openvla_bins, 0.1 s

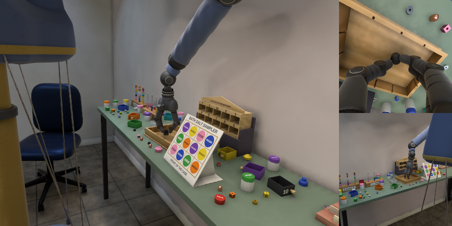R -11 82 1199, -2 93 37, -82 -22 52, 26, tips 0 -18 174, 15 18 176, -15 44 180. Base. Camera 442, 4 -97 -26

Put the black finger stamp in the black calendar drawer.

141 120 120 128 128 128 18 128 128 128 128 128 128 128 128 128 128 128 128
